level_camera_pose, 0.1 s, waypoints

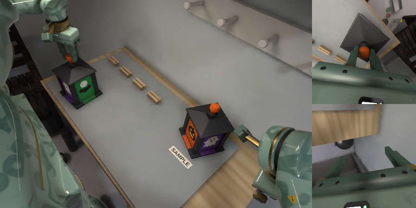R 298 451 182, 39 90 21, 55 -41 73, 110. L -302 480 633, 0 100 1, -94 0 35, 30. Base. Camera 695, 4 76 65, 100 -6 0
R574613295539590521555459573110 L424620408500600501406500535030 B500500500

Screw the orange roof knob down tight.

R574613295538590520555460573110 L424621408500600500406500534023
